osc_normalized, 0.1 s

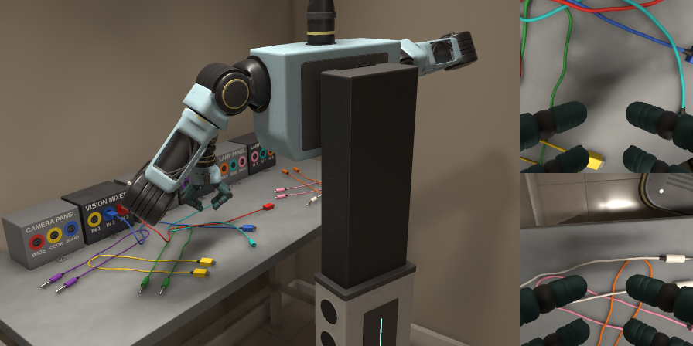R 332 -368 140, 0 0 -100, -26 97 0, 24, tips 19 -20 109, 19 20 109, -19 20 109, -19 -20 109. L 313 183 94, 1 1 -100, -34 -94 -1, 24, tips 19 20 109, 19 -20 109, -19 -20 109, -19 20 109. Base. Camera -845 714 641, 81 -49 -33, -53 -85 -4

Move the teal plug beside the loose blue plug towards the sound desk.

[0.000, 0.000, 0.000, 0.000, 0.000, 0.000, 0.57, 0.000, 0.000, 0.000, 0.000, 0.000, 0.000, 0.000, 0.000, 0.000, 0.000, 0.000, 0.000, -0.022, -0.022, -0.003, 0.000, 0.000, 0.094, 0.57, 0.000, 0.000, 0.000, 0.000, 0.000, 0.000, 0.000, 0.000, 0.000, 0.000, 0.000, 0.000, 0.000, 0.000, 0.000]
